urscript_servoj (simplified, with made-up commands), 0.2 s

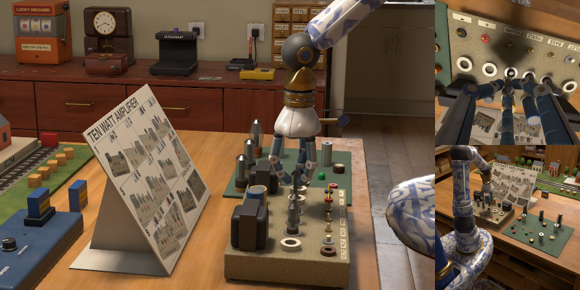R joints -31 15 -11 117 3 49 -56, 421 141 131, 0 0 -100, 27 96 0, 14, tips 0 -14 146, 13 8 146, -13 8 146. Torso joints 509. Base. Camera 341 1435 594, 17 -94 -30, -98 -18 0
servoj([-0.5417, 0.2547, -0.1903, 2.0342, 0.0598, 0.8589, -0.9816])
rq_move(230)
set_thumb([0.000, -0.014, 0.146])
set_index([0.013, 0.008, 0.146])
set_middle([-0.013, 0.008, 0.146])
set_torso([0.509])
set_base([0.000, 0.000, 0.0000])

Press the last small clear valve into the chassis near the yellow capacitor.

servoj([-0.5470, 0.2733, -0.1807, 2.0378, 0.0707, 0.8318, -0.9737])
rq_move(255)
set_thumb([0.000, -0.001, 0.138])
set_index([-0.005, -0.004, 0.134])
set_middle([0.005, -0.002, 0.134])
set_base([0.000, 0.000, 0.0001])
